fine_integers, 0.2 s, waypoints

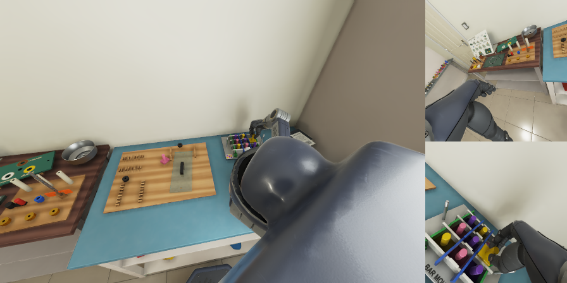R 306 -745 89, 3 0 -100, 84 -54 2, 8, tips 15 34 124, 24 56 126, 6 56 125, -10 43 56, -22 42 51. L 354 393 374, 0 0 -100, -100 0 0, 96, tips 15 12 123, 21 -106 124, 4 -106 125, -13 -107 122, -28 -104 102. Base. Head -52 44. Camera 82 -65 693, 44 -57 -70, -79 -62 0
30636,-74549,8916,27431,15076,427,757,1506,3360,12439,2408,5628,12552,641,5607,12534,-999,4274,5592,-2193,4156,5071,35445,39331,37388,22187,-22212,-26,9600,1505,1206,12306,2108,-10569,12422,399,-10622,12529,-1252,-10688,12155,-2812,-10438,10221,0,0,0,-9057,7688

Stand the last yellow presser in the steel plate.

30607,-74430,7939,27429,15076,425,0,1593,4547,12062,2221,4854,12266,558,5106,12340,-1011,4298,5584,-2156,4158,5061,35453,39321,37389,22190,-22216,-7,9600,1505,1206,12306,2108,-10569,12422,400,-10622,12529,-1252,-10688,12155,-2812,-10438,10221,-12,6,-1,-9053,7687
